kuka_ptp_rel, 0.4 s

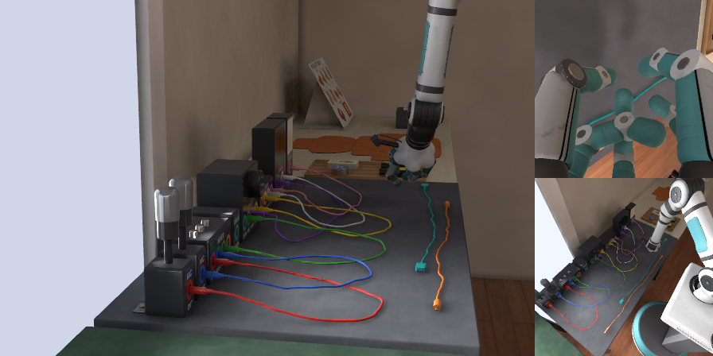R joints 30 55 118 53 -35 62, 448 -362 64, 15 -63 -76, -87 -46 20, 30, tips 0 -24 147, 35 -12 146, 21 29 146, 5 -7 131, 20 7 93. Torso joints 813. Base. Camera 407 1730 519, 18 -96 -21, -98 -19 0

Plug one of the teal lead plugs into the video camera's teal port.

PTP_REL {A1 9.55, A2 2.46, A3 -8.15, A4 6.55, A5 3.54, A6 -8.60}
GRIP(29.5)
